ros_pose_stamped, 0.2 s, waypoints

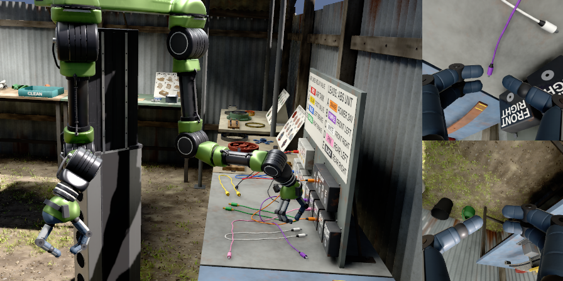R 370 -419 192, 26 -5 -96, 18 98 0, 25, tips 0 -21 130, 12 20 131, -12 20 131. L 503 381 106, 18 -3 -98, 20 98 1, 24, tips 0 21 129, 12 -20 130, -12 -20 131. Base. Camera 1354 -896 766, -69 68 -24, 70 72 5
right_pose: {position: {x: 0.3701, y: -0.4188, z: 0.1917}, orientation: {x: 0.088, y: 0.987, z: -0.012, w: 0.133}}
right_gripper: {position: 0.0246}
right_thumb: {thumb_x: 0.0000, thumb_y: -0.0213, thumb_z: 0.1299}
right_index: {index_x: 0.0115, index_y: 0.0204, index_z: 0.1311}
right_middle: {middle_x: -0.0115, middle_y: 0.0205, middle_z: 0.1311}
left_pose: {position: {x: 0.5030, y: 0.3808, z: 0.1063}, orientation: {x: 0.101, y: 0.990, z: -0.006, w: 0.094}}
left_gripper: {position: 0.0241}
left_thumb: {thumb_x: 0.0000, thumb_y: 0.0212, thumb_z: 0.1291}
left_index: {index_x: 0.0115, index_y: -0.0199, index_z: 0.1303}
left_middle: {middle_x: -0.0115, middle_y: -0.0202, middle_z: 0.1308}
base: {forward: 0.0000, left: 0.0000, turn_left: 0.000}

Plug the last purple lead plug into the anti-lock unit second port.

right_pose: {position: {x: 0.3697, y: -0.4191, z: 0.1917}, orientation: {x: 0.088, y: 0.987, z: -0.012, w: 0.133}}
right_gripper: {position: 0.0252}
right_thumb: {thumb_x: 0.0000, thumb_y: -0.0212, thumb_z: 0.1299}
right_index: {index_x: 0.0115, index_y: 0.0205, index_z: 0.1305}
right_middle: {middle_x: -0.0115, middle_y: 0.0208, middle_z: 0.1307}
left_pose: {position: {x: 0.5590, y: 0.3651, z: 0.0516}, orientation: {x: 0.165, y: 0.983, z: -0.011, w: 0.084}}
left_gripper: {position: 0.0246}
left_thumb: {thumb_x: 0.0000, thumb_y: 0.0216, thumb_z: 0.1284}
left_index: {index_x: 0.0115, index_y: -0.0205, index_z: 0.1305}
left_middle: {middle_x: -0.0115, middle_y: -0.0203, middle_z: 0.1307}
base: {forward: 0.0000, left: 0.0003, turn_left: 0.000}
